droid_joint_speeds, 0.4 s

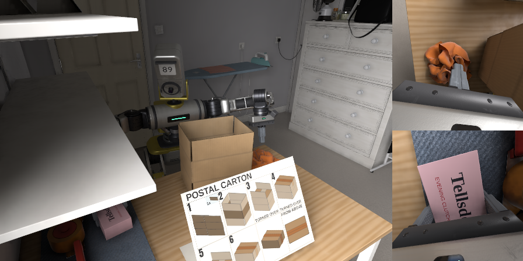R joints 91 72 -90 98 88 -76 11, 480 -380 791, 25 7 -97, 26 -97 0, 97. L joints 112 79 -84 121 98 -99 39, 373 331 922, 26 -2 -97, -6 -100 0, 0. Torso joints 231. Base. Camera 1261 -309 1495, -85 30 -44, 34 94 -2

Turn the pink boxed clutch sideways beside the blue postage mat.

[0.05, -0.01, 0.04, -0.01, 0.03, -0.09, -0.01, 0.23, 0.00, 0.00, 0.00, 0.00, 0.00, 0.00, 0.00, 1.00, 0.000, 0.000, 0.000, 0.000]
